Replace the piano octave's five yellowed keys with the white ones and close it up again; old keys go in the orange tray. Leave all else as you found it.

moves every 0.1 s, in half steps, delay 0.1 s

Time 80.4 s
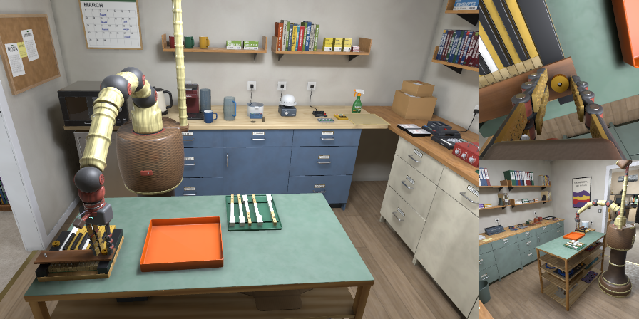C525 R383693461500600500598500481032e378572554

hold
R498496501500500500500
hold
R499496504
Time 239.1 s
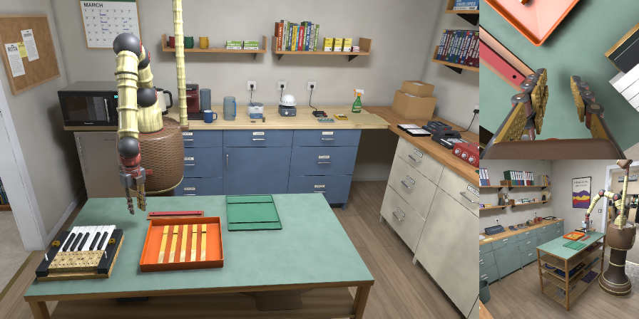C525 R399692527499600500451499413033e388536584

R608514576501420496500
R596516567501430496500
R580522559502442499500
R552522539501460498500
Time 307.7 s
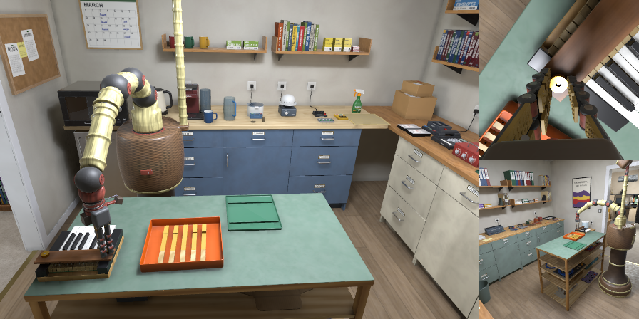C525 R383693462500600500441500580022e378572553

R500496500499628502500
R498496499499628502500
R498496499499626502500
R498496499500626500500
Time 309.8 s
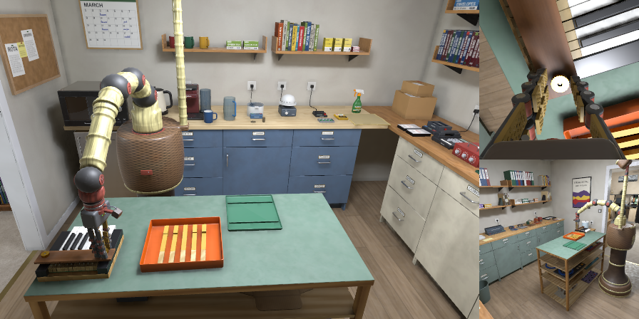C525 R384693461500600500495500600032e378571553

R499496502498374499500
R499496502498372499500
R497496503500372500500
R497496503500374500500
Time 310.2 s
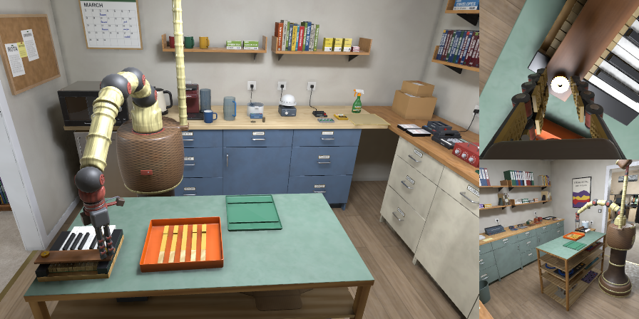C525 R384693461500600500419500558032e378571553

R499496504501374498500
R499496502501374498500
R498496501500374500500
R498496501498374499500
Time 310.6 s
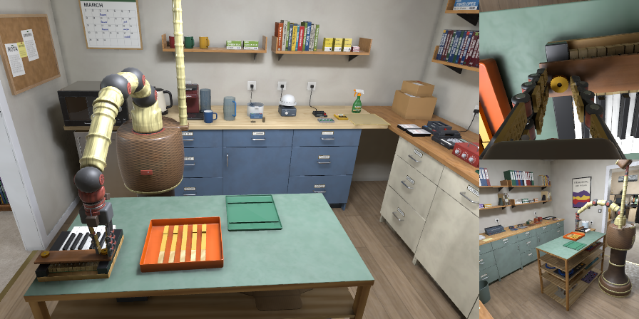C525 R384693461500600500403500474032e378572553

R499496504499372498500
R499496504499372498500
R499496504500374500500
R499498502500374500500
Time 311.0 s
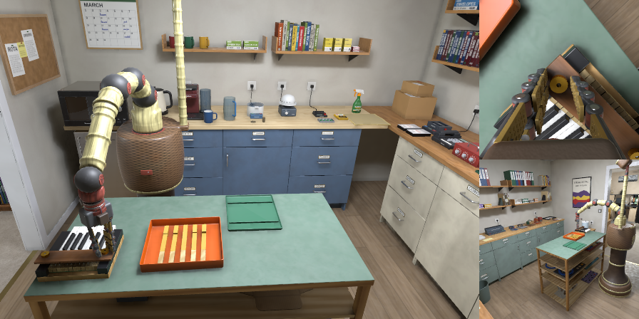C525 R383693461501600500460500408032e378571553

R499498502498374499500
R497496503499374498500
R497494503499374498500
R499496504500374500486
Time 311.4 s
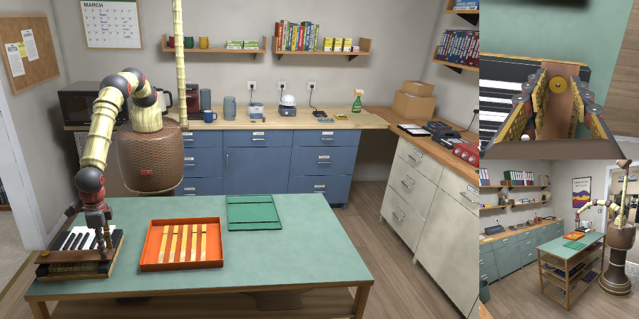C525 R383693461500600500546500411032e378571553

R499498502498372499500
R499496502498380499500
R497496503500424500500
R499496504500480500500
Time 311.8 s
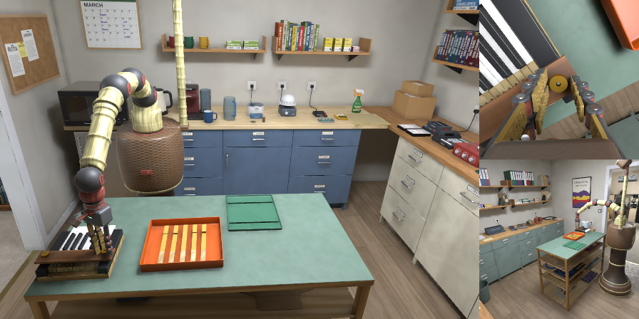C525 R383693461500600500597500476030e378571553

R499496504500546500500
R499496504500594500500
R498496501500620500492
R498496501500626500500
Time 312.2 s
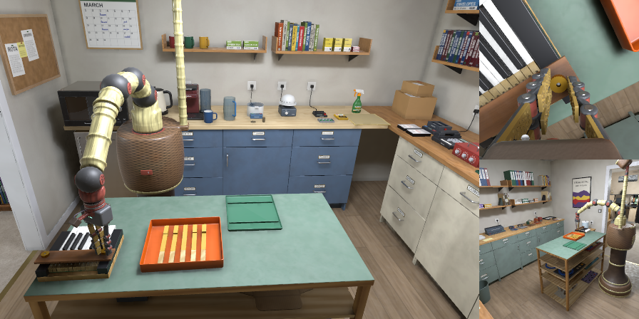C525 R384693461500600500581500441022e378571553

R498496501500626500500
R498496501502626501504
R498496501502626501500
R499496502501628502500
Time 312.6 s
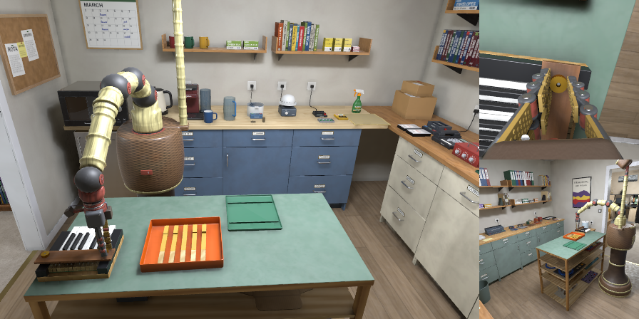C525 R383693461501600500506500400022e378572553

R499496502501628502500
R499496502500626500500
R499496502500626500500
R499496502500628500500
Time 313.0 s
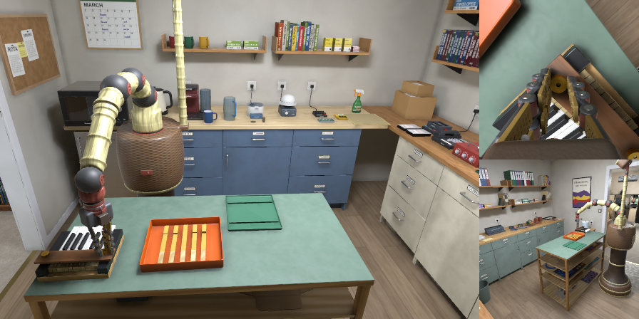C525 R383693461500600500426500433022e378572553

R499496502500628500500
R499496502500626500500
R499496502499626502500
R499496502499626502500
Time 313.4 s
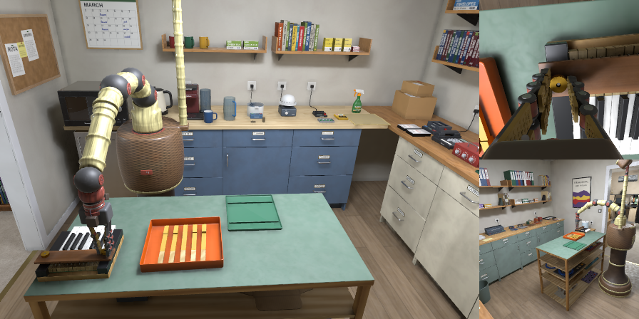C525 R383693461501600500401500516022e378572553

R499496502499628502500
R500496500499628502500
R500496500499626502500
R500496500499626502500
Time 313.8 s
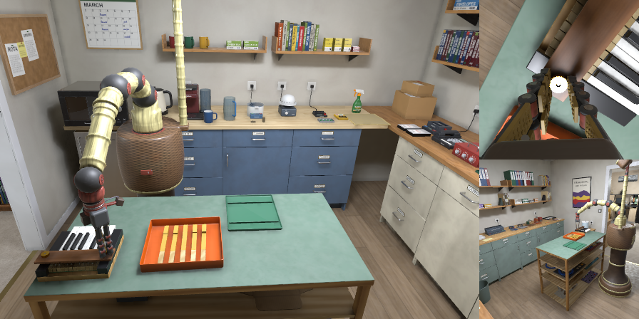C525 R383693461500600500451500587022e378572553

R500496500500626500500
R500496500500628500500
R500496500500628500500
R498496499499626502510
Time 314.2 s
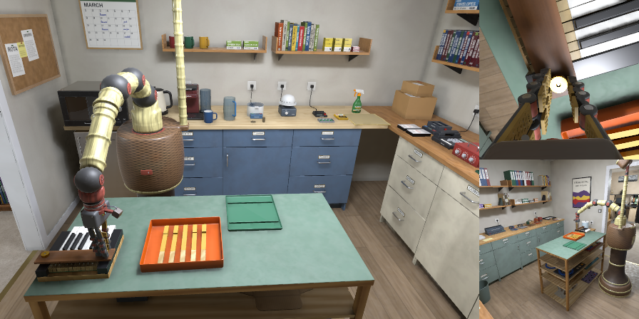C525 R383693462500600500537499593022e378572553

R498496499499626502500
R498496499499618502500
R498496499500576500500
R498496501500522500500
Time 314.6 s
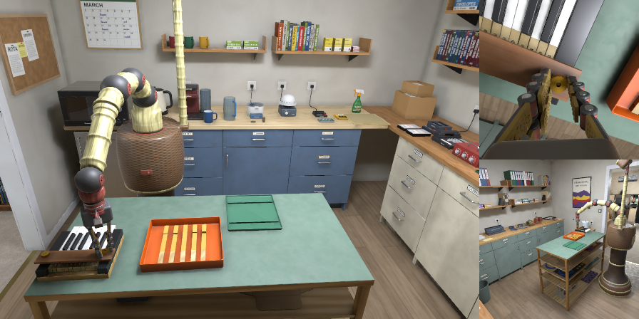C525 R384693461500600500594500535027e378572553

R498496506498456499500
R498496506498406499500
R499496504498380499500
R499496504500374500500
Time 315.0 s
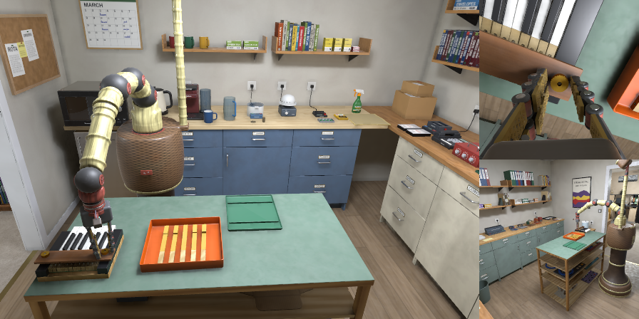C525 R383693461500600500574500567032e378572553

R499496502500372500500
R499496502501372498500
R497496503501374498500
R497496503499374498500
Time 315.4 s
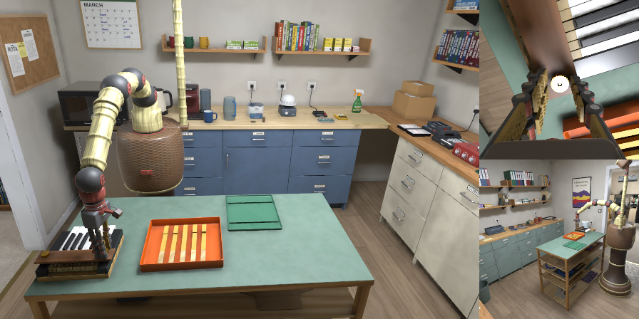C525 R384693461500600500494500600032e378572553

R497496503498372499500
R499496504498372499500
R499496504500374500500
R499498502501374498500
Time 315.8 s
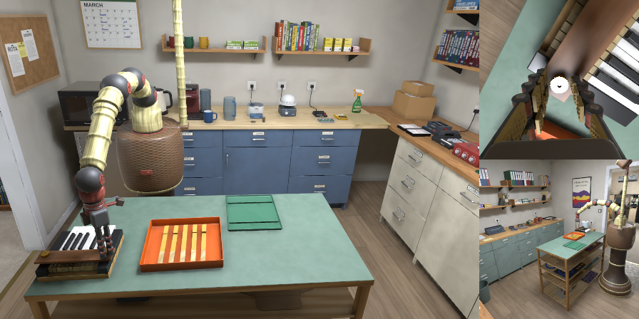C525 R383693461500600499418500558032e378571553

R499498502501372498500
R498496501500372500500
R497496503498374499500
R499496504498374499500
